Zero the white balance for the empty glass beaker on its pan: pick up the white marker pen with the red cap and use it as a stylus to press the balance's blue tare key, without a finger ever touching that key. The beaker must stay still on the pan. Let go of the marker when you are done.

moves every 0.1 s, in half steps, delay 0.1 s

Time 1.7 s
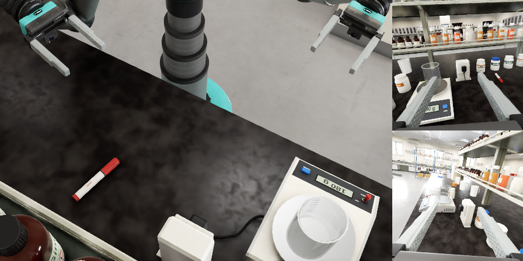C561 R451688396573506432432494427080e428739472 L574697403440507421420497560080e581734496

hold
R500502498502502500500
R499504492504504502500
R496506483509508505500
R493510473515512508497
R492516467523516511500
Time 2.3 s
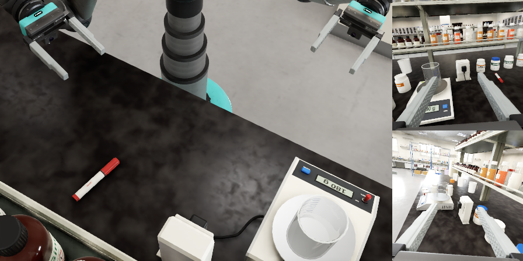C561 R450689393569512429429496430077e427738471 L574697403440507421420497560080e581734496

R491520461527518513500
R491522461527520513500
R491524461527522513497
R492524465529522514500
R492524467529522514500
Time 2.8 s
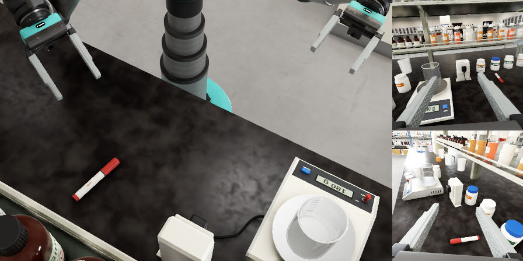C561 R448695382553538424417503444074e415731466 L574697403440507421420497560080e581734496

R492526469528522516500
R494528471526522515497
R493528473527520513500
R495528477529520514500
R497530479529520514500
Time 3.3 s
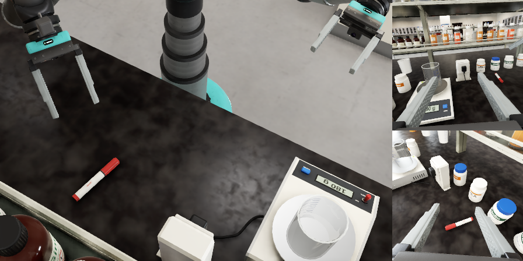C561 R446703374532563429407504463071e403718455 L574697403440507421420497560080e581734496

R496530481529522514496
R496532483525522513500e488446454
R498534484521524511500e499462458
R502540484513530506500
R504544482504534502495e513498477
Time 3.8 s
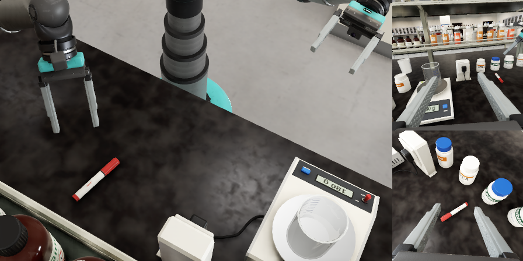C561 R445711369509581442401500485067e398703442 L574697403440507421420497560080e581734496

R506548485500536502500e514508484
R507550489498538500500e514508484
R509554495496538500500e514506484
R510558501498536502495e514508484
R511560505498536502500e523512481
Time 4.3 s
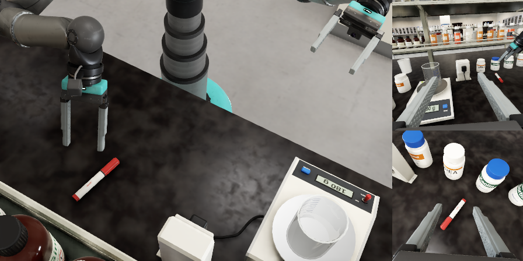C561 R446726366487580442402499521058e402704437 L574698403440507421420497560080e581734496

R515564512496538500500e529518481
R516562514498536500500e529522481
R514554514498530500500e528520483
R511542511498522500500e522514489
R505528509500514500497e513508492
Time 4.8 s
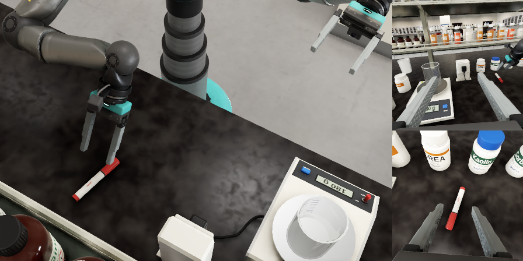C561 R450742369469579447413500550057e409708431 L574698403440507421420497560080e581734496

R503512504500508500497e507502495
R502504502
hold
hold
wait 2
R497508496500502500500
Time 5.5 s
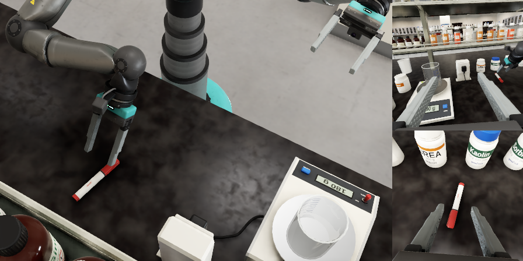C561 R450744370466579448416500555054e411709430 L574697403440507421420497560080e581734496

R493520491500506500492e503496494
R490536483500512500500e503492488
R487546476500516500490e508492485
R487546478500516500500e512494483
R488540482500514500497e512496485
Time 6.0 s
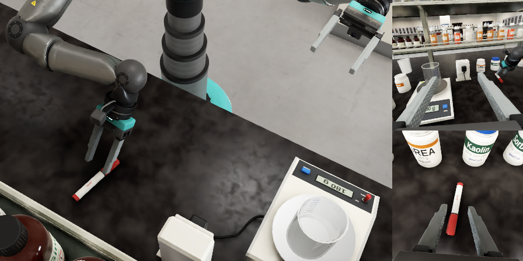C561 R448752366462579451421500561041e412708428 L574697403440507421420497560080e581734496

R492530487500510500500e509496489
R495522489e505494493
R497518494500502500500e502496496
R499516494e500498498
R500510496e500498498
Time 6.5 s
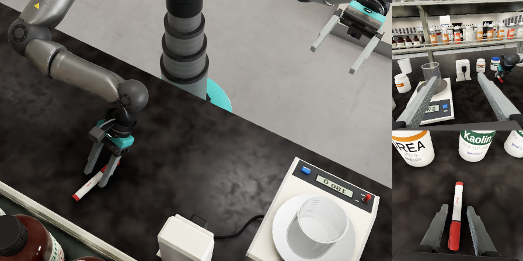C561 R445759363458579455426500568038e414707425 L574697403440507421420497560080e581734496

R500504500
hold
R500500500500500500462
hold
hold
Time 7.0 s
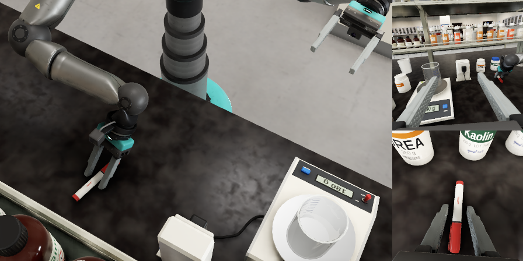C561 R445761362458579455426500568032e414707425 L574697403440507421420497560080e581734496

hold
hold
hold
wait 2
R500488500 L507500507
R500474500e493482493 L516500516
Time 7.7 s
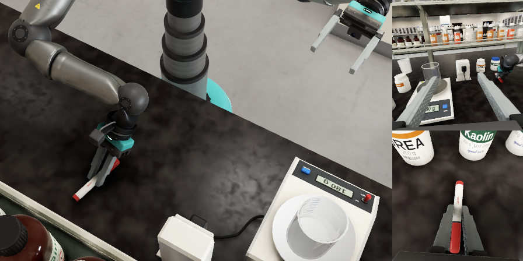C561 R445761362458579455426500568016e414707425 L574697403440507421420497560080e581734496

R504450500e492468485 L530500530
R514428502e497460477 L543500540
R535418506502498496500e508452467 L551500547
R557418509503498492500e523448459 L549500546
R581434512505498489500e536452454 L534500533
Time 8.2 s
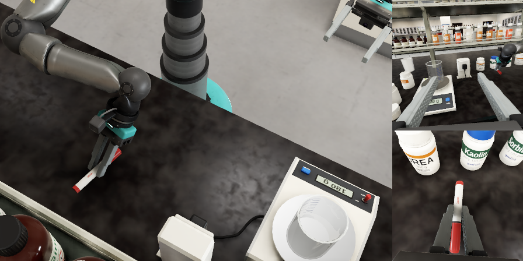C561 R450746363460579454426501567016e414698420 L584697412440507420420497560080e584732500

R599452516508496483500e548456454 L522500519
R607464517508496483500e554460456 L511500507
R608468520506496483500e560456459
R608472520506496483500e561450463
R609474518506496483500e568454468
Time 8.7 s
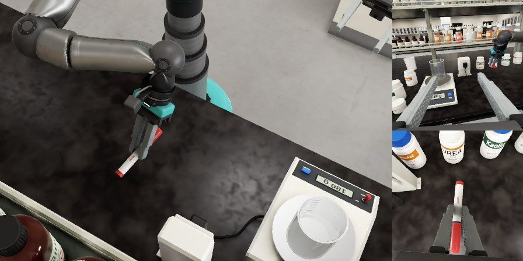C561 R476732367473586458424508565016e427686408 L589697417440507420420497560080e585731503

R609478518506496483500e570460475
R611482518506496483500e571474481
R612486520506496485500
R614490520504496484500 L500500502
R614494520504496482500
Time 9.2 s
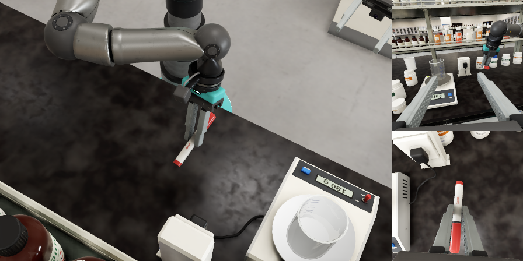C561 R507727371488592462424516563016e447677401 L589697417440507421420497560080e585731502

R612498520506496483500
R613502518506496485500
R613504518504496484500
R612506520504496484500
R612508520504496484500
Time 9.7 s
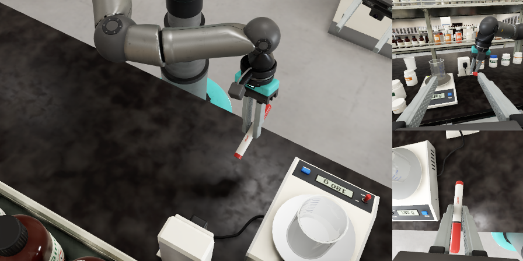C561 R538727376503594466425524561016e470679402 L589697417440507420420497560080e585731503

R612508520504496484500
R610508520504498484500
R601506517504498486500
R587504515502498488500
R559502509501498492500
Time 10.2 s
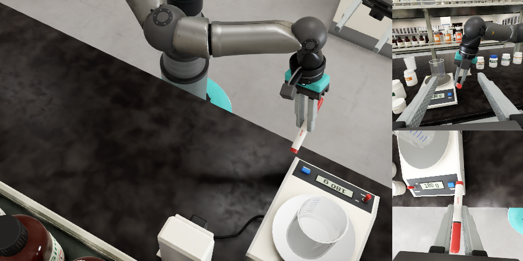C561 R568729381516594471427531561016e492680410 L589697417440507420420497560080e585731503

R536502504501498494500
R516500500
hold
R500500500
hold
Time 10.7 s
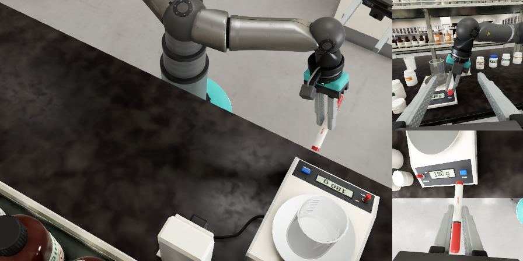C561 R577729382521594472428534560016e500679414 L589697417440507421420497560080e585731503

hold
R497506494
R496514487
R492526481
R491534475
R491534477
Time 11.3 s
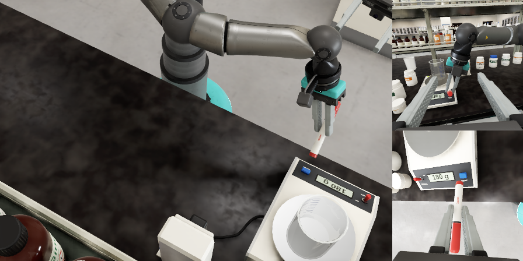C561 R576733379521594472428534560016e499681414 L589697417440507421420497560080e585731503

R494528483
R495522489
R495518491
R495514493
R497510494
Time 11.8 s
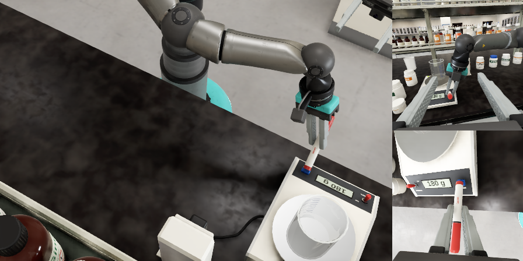C561 R574740375521594472428534560016e498684414 L589697417440507421420497560080e585731503

R499506496
hold
hold
R498504498
R498506498
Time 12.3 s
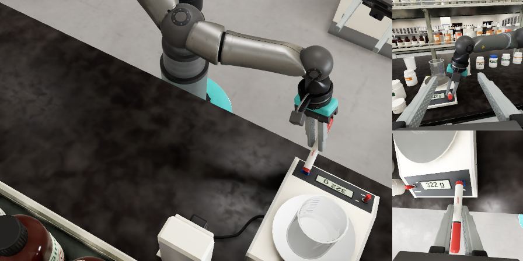C561 R574741374521594472428534560016e498685414 L589697417440507421420497560080e585731503

hold
L500500498
hold
hold
R500496502
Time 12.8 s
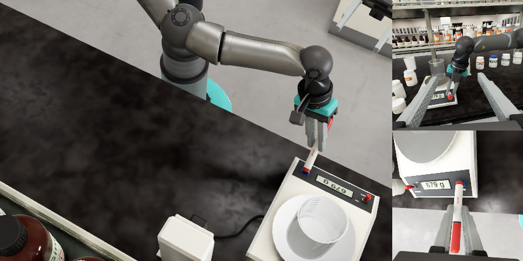C561 R574741374521594471428534560016e498685414 L589697417440507421420497560080e585731503

R503484506
R504462517
R501446524
R481450520500500502500
R461462509497502506500
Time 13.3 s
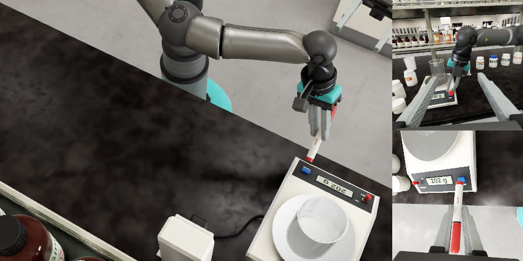C561 R574732378521594471428534560016e497682413 L589697417440507421420497560080e585731503

R438476498497502510500
R421486490496502514500
R405492484496502514500
R397494483496504514500
R393494483496504516500
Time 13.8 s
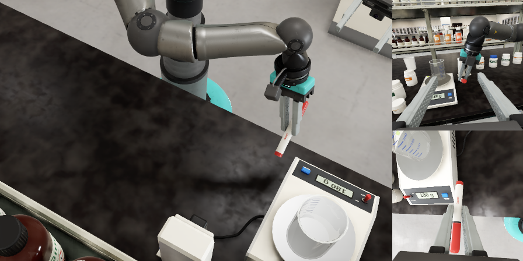C561 R553727377511594467426530560016e483679405 L589697417440507421420497560080e585731503

R391492482496504516500
R391494482496504516500
R391496482496502516500
R393500483496502516500
R393502483496504516500
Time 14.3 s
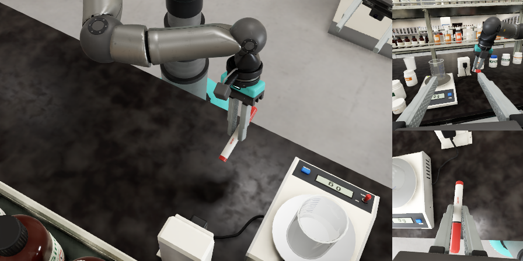C561 R524725373497593463424522561016e461678400 L589697417440507421420497560080e585731503

R391506482496504516500
R391510482496504516500
R393514483494504515500
R395518483494504515500
R397522483496504516500e429498519
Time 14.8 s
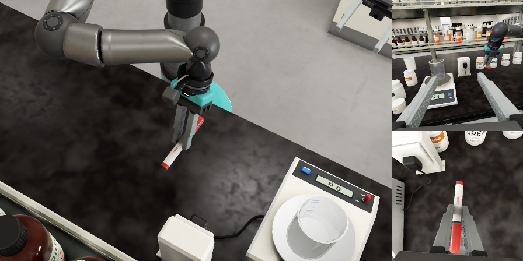C561 R494728369483590459424514563016e440678402 L589697417440507421420497560080e585731503

R395526483496504516500e435496522
R397528483494504515500
R399530485494504515500
R399530485494504517500
R399532483494504517500
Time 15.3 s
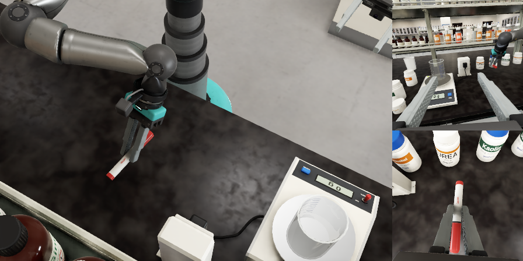C561 R465736365468584456425506566016e422679409 L589697417440507421420497560080e585731503

R409540485494504513500
R425550489497502512500
R454566494497502508500
R480578498
R496570500e510522497
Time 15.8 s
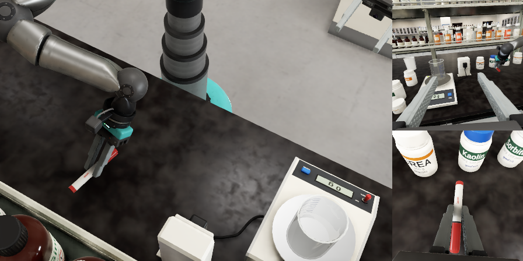C561 R446750362458579455427500568016e412683416 L589697417440507421420497560080e585731503

R500550500
R502532500
R502524500
R502512500
R500504500
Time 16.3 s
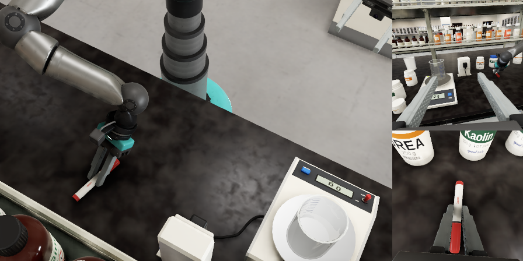C561 R446761362458578454426500568016e415688415 L589697417440507421420497560080e585731503

hold
hold
R500504500502500500520
hold
hold
hold
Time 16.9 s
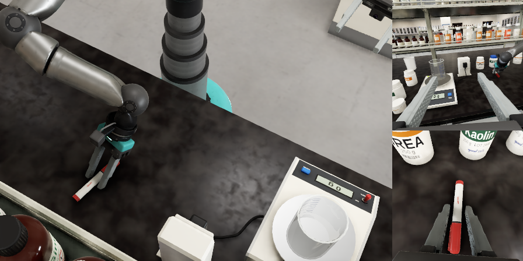C561 R446761362458579455426500568035e415688415 L589697417440507421420497560080e585731503

R500496500
R502488502
R503472504498500500510
R507454509
R512438514500500500521
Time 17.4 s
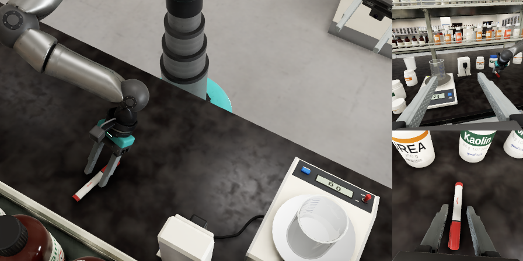C561 R446757363458578454426500568042e414687416 L589697417440507421420497560080e585731503

R518424520
R525418527500500500515
R526418532
R525426529502500502511e507468489
R523438525
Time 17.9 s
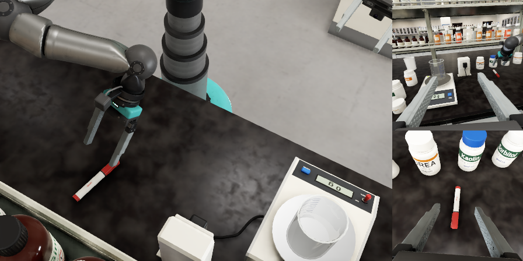C561 R452736370459579454426501567074e413681415 L589697417440507421420497560080e585731503

R518454518
R510470513
R505484507e502484496
hold
hold
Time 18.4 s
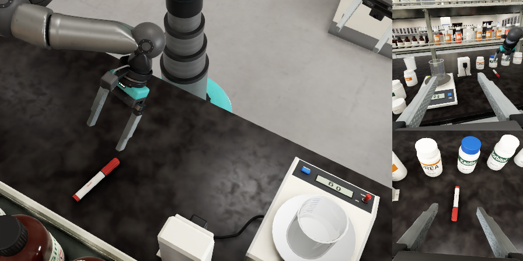C561 R456727374458579454426500567078e415675413 L589697417440507421420497560080e585731503

hold
R500500500
hold
hold
hold
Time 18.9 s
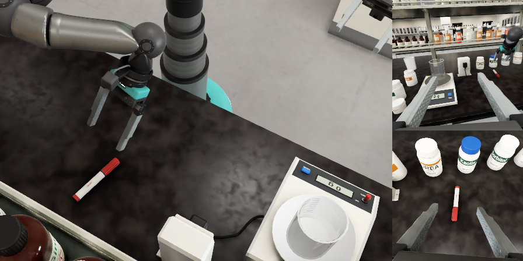C561 R456727374458579455426500567078e415675413 L589697417440507421420497560080e585731503

hold
hold
hold
hold
hold
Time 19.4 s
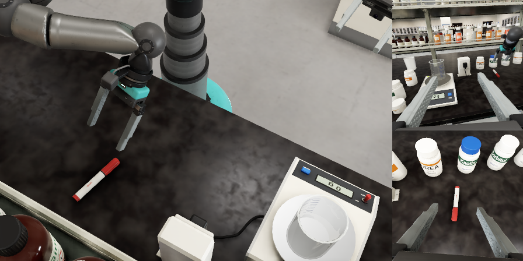C561 R456727374458579455426500568078e415675413 L589697417440507421420497560080e585731503

done
